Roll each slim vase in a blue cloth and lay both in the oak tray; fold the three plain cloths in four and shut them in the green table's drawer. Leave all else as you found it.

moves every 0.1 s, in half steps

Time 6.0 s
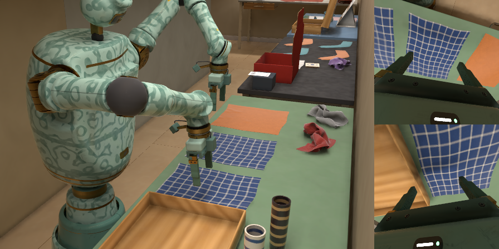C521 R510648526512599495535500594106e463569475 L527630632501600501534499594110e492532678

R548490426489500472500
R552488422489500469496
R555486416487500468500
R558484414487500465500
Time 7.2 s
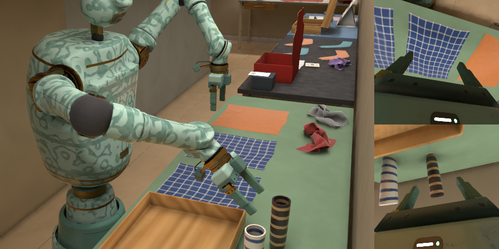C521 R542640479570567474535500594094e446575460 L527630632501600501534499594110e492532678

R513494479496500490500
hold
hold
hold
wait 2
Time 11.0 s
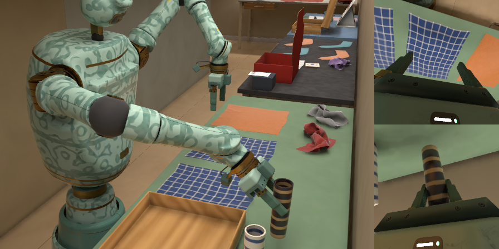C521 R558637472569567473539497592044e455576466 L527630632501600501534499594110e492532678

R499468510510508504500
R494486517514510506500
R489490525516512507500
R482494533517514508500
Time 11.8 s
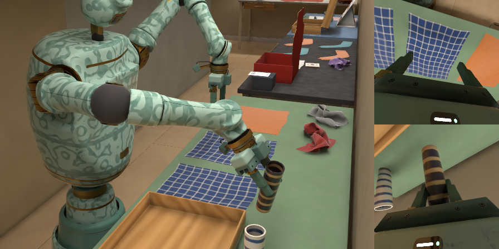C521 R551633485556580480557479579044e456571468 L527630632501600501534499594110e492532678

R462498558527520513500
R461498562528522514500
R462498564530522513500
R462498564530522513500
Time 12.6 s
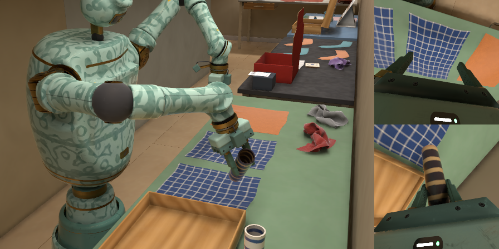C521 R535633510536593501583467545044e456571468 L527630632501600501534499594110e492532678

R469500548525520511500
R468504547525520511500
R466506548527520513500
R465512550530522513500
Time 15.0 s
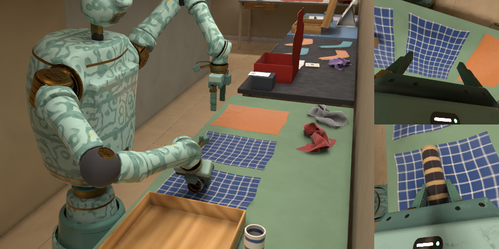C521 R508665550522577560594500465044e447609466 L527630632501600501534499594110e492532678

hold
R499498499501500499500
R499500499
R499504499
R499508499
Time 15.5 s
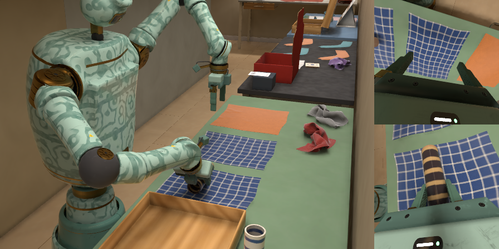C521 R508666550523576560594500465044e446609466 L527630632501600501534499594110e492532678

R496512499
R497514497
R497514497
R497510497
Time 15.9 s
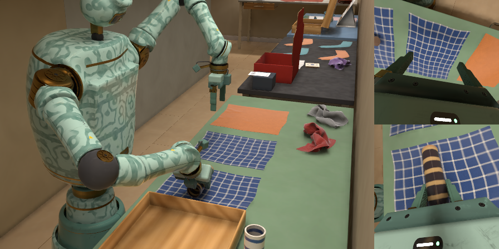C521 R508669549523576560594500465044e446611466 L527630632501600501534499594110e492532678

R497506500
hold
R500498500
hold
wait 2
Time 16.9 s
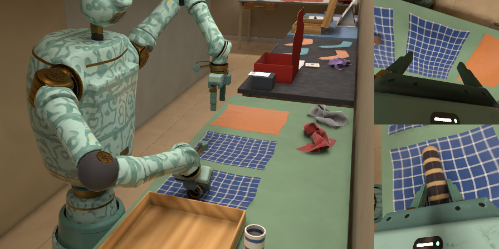C521 R507670549523577560593500464048e445611466 L527630632501600501534499594110e492532678

R500500500500498500507
hold
R500498500500500500500
hold
R499498499500500500507
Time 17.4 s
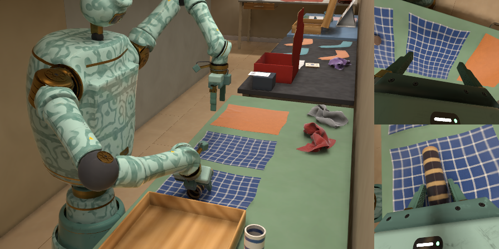C521 R508670549523577560594500465055e445611466 L527630632501600501534499594110e492532678

hold
hold
R499500501
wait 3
R497478494497500500500
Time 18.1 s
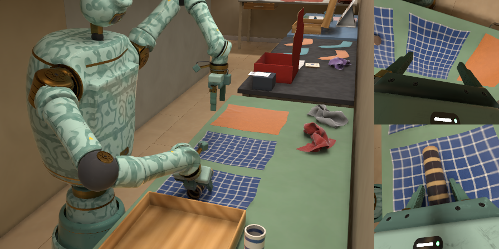C521 R507670549523577560594500465062e445611466 L527630632501600501534499594110e492532678

R496454490494500503500
R494442486490500504500
R494442483487500504497
R490458482486500506500
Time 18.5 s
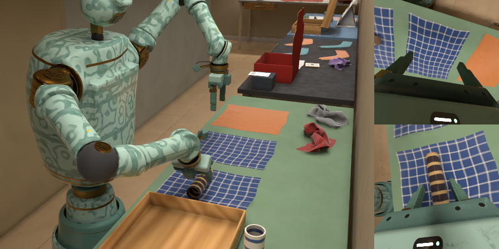C521 R506659546521581555594500465059e446603463 L527630632501600501534499594110e492532678

R484476484483500509500
R469488489476500510500
R455494492472500511494
R442496496468500513500
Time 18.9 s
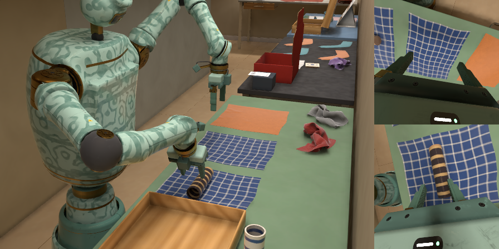C521 R500656544516590541593500464053e449596463 L527630632501600501534499594110e492532678

R435498497465500513497
R436498496466498514500e537456523
R441500494469500514493
R446512494472500511500
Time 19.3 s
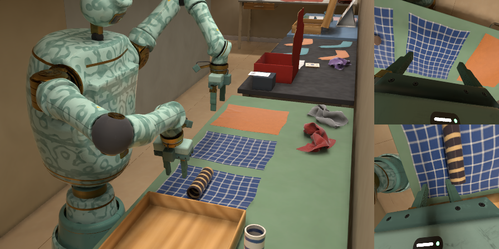C521 R487656542507598518593500464043e456588467 L527630632501600501534499594110e492532678

R455528494475500509493
R462538496479498510500
R469542497483498509500
R480528497490500504500
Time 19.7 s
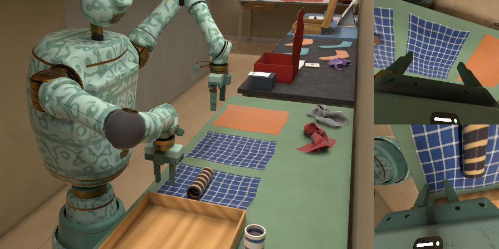C521 R479663541500600502594500465036e462588473 L527630632501600501534499594110e492532678

hold
hold
hold
hold
L500498503
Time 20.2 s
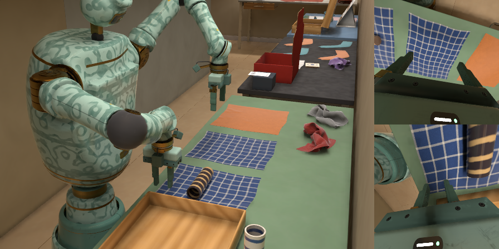C521 R478664541500600500593500464036e462589474 L527630632501600501534499594110e492532678

L501498510497498500500
L501496521496494499500
L503496531496492499500
L503498540493492499500
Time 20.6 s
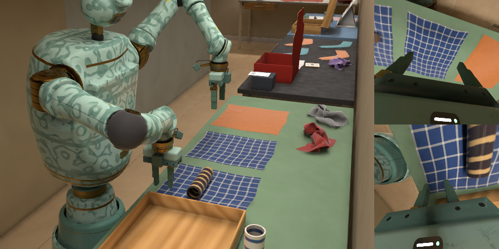C521 R478664541500600500593500464036e462589473 L527630636501600498531501595110e489533683

L500502545492490500500e468530558
L494508545489490500500e465542564
L490516541487492501500e463554568
L483526531483494503500e465568567
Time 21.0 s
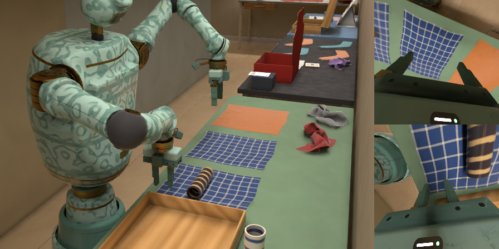C521 R478664541500600500593500465036e462589473 L526631646501599490524510597110e481542697

R500500500 L479536518482496504500e468582564
L473544499477502506500e475596557
L470550476476508507500e486608545
L466554452475516509500e501618530
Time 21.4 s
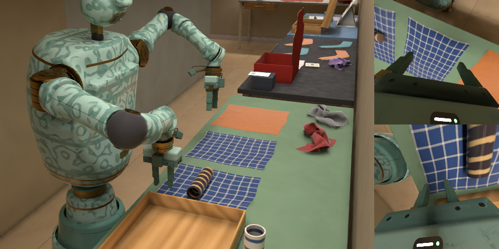C521 R478664541500600500593500465036e462589473 L521641646497596473524527593110e476562709

L464554428475524509500e518622513
L463548404475534506500
L459538386476542501500e551620472
L454530376479548499500e565606452
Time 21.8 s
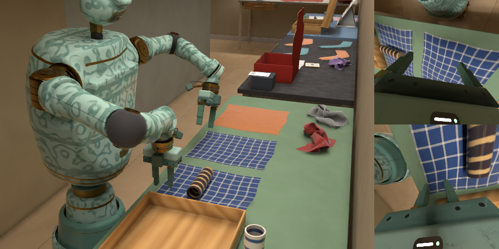C521 R478665541500600500593500464036e462588474 L513652627484589458543545578110e482589708

L454516373483554494500e576582438
L449508379487560490500e583562422
L446500387491564486500e587540409
L447498400496566482500e586520399
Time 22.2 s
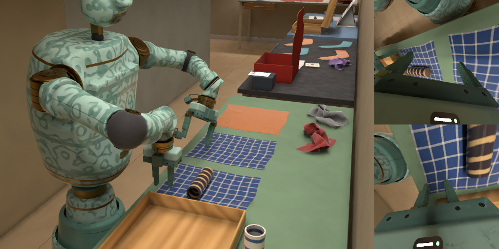C521 R478664541500600500593500464036e462589474 L503655600471587459574547548110e500603692

L452498418501564476500e580500397
L457500435506562472500e572482397
L466500452507558470500e561468399
L477502466510554470500e549458405
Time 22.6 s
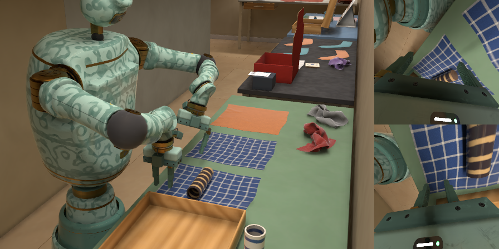C521 R478665541500600500593500464036e462589474 L494655585473593476595530509110e516600670

L486504477513550470500e541452411
L496502487514542472500e529448419
L500502494513536473500e521450431
L504502499513530476500
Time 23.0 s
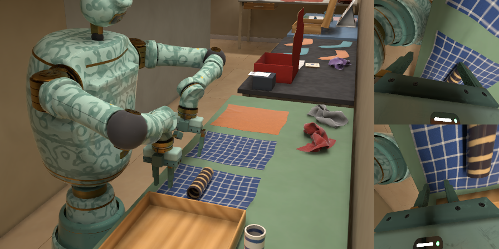C521 R478665541500600500593500464036e462589474 L493656582489599492597510478110e523590652

L507500501511524480500e508464455
L507498501508518486500
L506498500504510490500e503480480
L503500500501504496500
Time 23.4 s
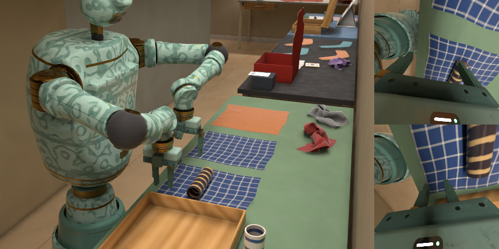C521 R478665541500600500593500465036e462589474 L494656582499600500594500465110e524584645

hold
hold
hold
hold
R497504500 L499512499500500500480
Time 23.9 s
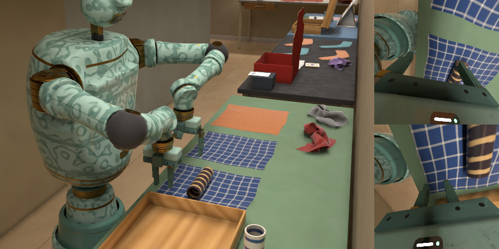C521 R478665541500600500593500464036e462589474 L495656581500600500594500465110e524584645

R496510499 L497528497500500500460
R493514496 L494540497
R493516496 L494544494500500500479
R492518497 L494546494
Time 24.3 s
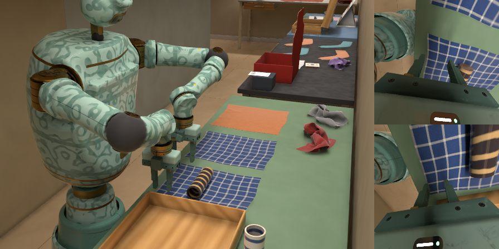C521 R477667540500600500593500465036e462590473 L494664581499600500594501465049e524590643

R494516497 L496542496499500499487
R496514499 L497534497
R496514499 L499524499
R497512500 L500516500
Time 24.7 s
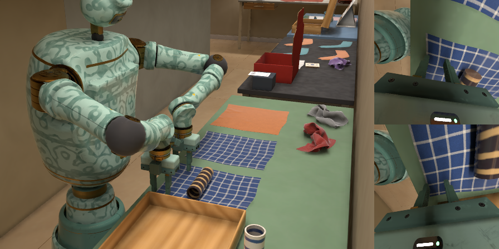C521 R476671540500600500593500464036e461593473 L494671580500600500594500465036e523596642

R500512500 L499512501
R500510500 L499510501
R499506501 L500506500
L500506500
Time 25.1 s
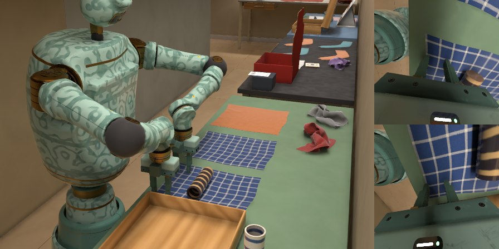C521 R476672540500600500593500464036e461593473 L493673580500600500593500465036e523597642

hold
hold
R500506500500500500495 L501504499500500500495
R501504499500500500490 L504504499500500500490
R504504499 L504504499
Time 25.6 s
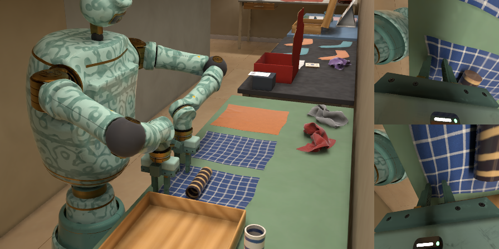C521 R476672540500600500593500465026e461593473 L494673580500600500593500464026e523597642

R506504497500500500496 L504504499500500500496
R506504497 L507504499
R506504497500500500495 L507504499500500500495
R507504496 L507504499
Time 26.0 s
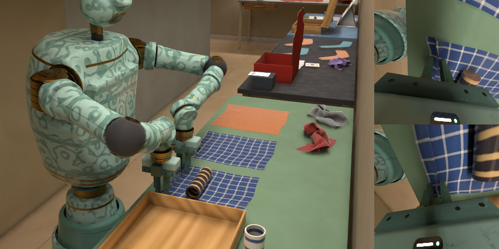C521 R477672540500600500594500465017e461593473 L495673580500600500593500464018e523597642

R506504497500500500496 L506504497500500500496
R506504497 L506504497
R506504497500500500496 L506504500500498500496
R506504497 L507504499
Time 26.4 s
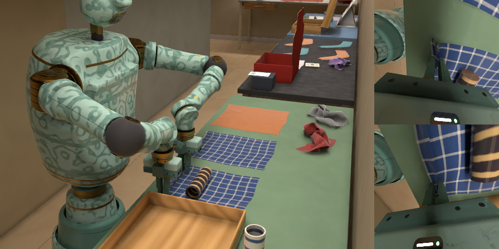C521 R478672539500600500594500465009e461593473 L495673579499600500593501465010e523597642

R506504497501500499497 L507504499499500499497
R506504497
R506504497 L504504499500500500495
R506504497 L507504499
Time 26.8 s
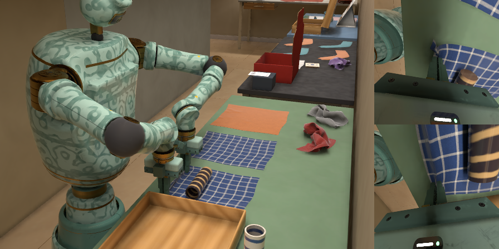C521 R479672539500600501594500465004e461593473 L496673579500600500593500464002e523597642

R506504497 L507504499
R503504497500500500495
R503504497
hold
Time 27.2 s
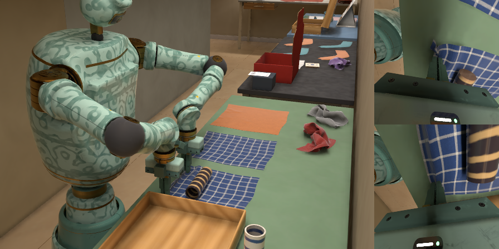C521 R480672539500600501594500465002e461593473 L497673579500600500593500464002e523596642

R501504499
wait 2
R503490497 L503490500
R507476496 L504476499
R510464496 L506464497
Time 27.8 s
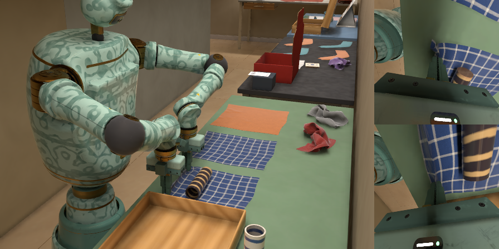C521 R481669538500600501594500465002e461591472 L498670578500600500594500465002e524595642

R510460496 L508460497
R516460493 L516460496
R523462491 L523462491
R527464490 L528464489
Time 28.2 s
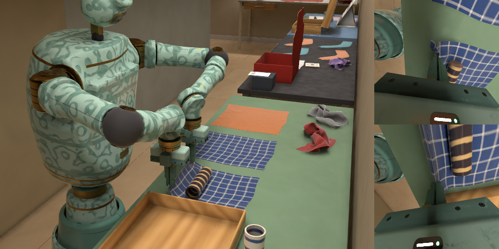C521 R485661537500600501594501465002e460586471 L501661577500600499593500464002e524588643

R531470489 L531470489501500499500
R535476487499500499500 L535476487
R538482484 L538482484
R540490483 L540488483
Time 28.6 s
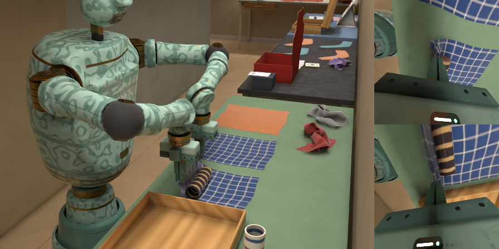C521 R492656534500600501594500465002e461582471 L509657574500600500593500464002e524585642

R540496486 L538496484
R540504486 L538504484
R537508486 L537508486
R534508486 L534508486
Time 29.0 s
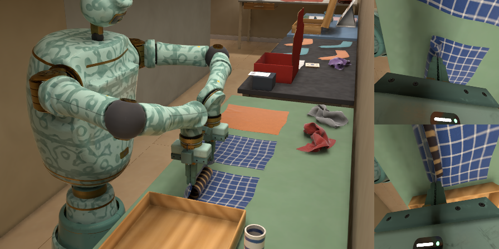C521 R501657531500600501594500465002e462582472 L518658571500600500593500464002e524586640

R532506487 L532506487
R531506489 L530506487
R528506489 L528506489
R525506489 L527504490
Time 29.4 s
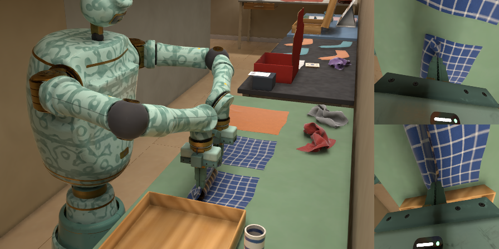C521 R507658528500600501594500465002e463583474 L524659569500600500593500464002e524587638

R524506490 L524504490
R523508491 L521508490
R518510493 L518510493
R516514493 L517514494
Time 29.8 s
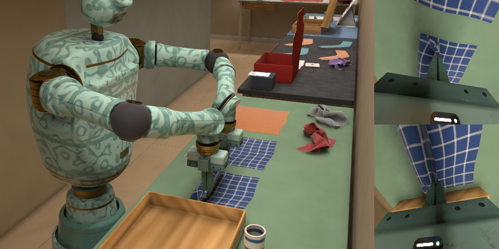C521 R512660526500600501594500465002e464584475 L529661567500600500593500464002e524589636

R516518493499500499500 L516518493
R513516496 L513516493
R508514497 L510514496
R504508499
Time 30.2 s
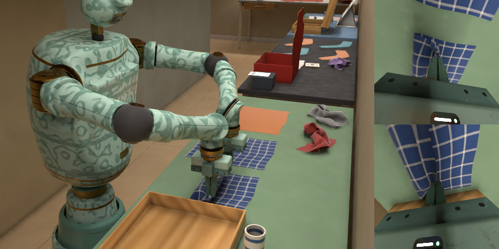C521 R515664525500600500594500465002e465586477 L532665566500600500594500465002e524592635

hold
hold
hold
hold
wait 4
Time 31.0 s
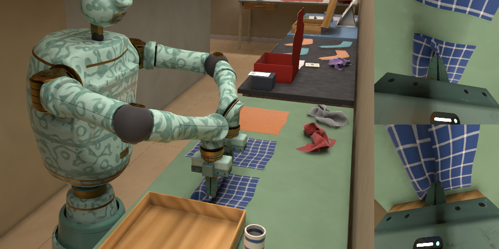C521 R515664525501600500594500465002e465586477 L532665566500600500593500465002e524592635

R501500499500500500510 L503500500500500500510
R504502499500500500515 L504502499500500500515
R507504499 L506502497
R508502497500500500508 L506502497500500500508
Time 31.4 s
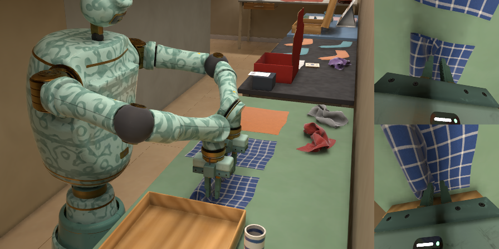C521 R516664525500600500594500465025e466587477 L533665565500600500593500464025e524592634

R507500496 L508502497
R507496496500500500504 L508496497500500500504
R510480496 L510478496
R513460496500500500505 L511460497500500500505
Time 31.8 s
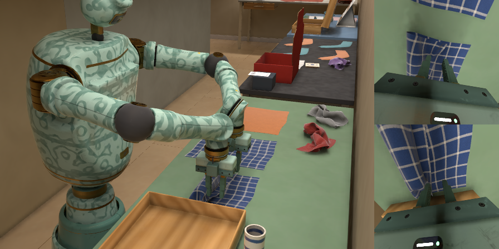C521 R518662524500600500594500465034e466586478 L535662564500600500593500464034e524592633

R510452496 L508454497
R506458497500500500503 L507458499500500500509
R503468500500496500500 L506470503
R500478506500492500503 L504480513500500500508
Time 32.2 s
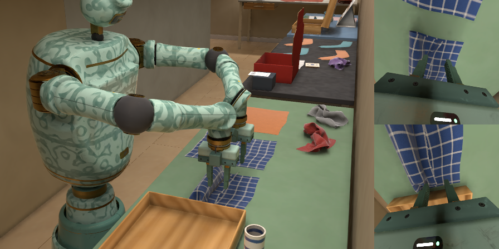C521 R519654524500600501594500467040e466581478 L537655565500600500593500464051e524587634

R496482510500486500500 L506486523
R493484513499478501504 L507488530500500500508
R492486517499472501500 L507490535
R492486520500470500503 L509490540500500500509
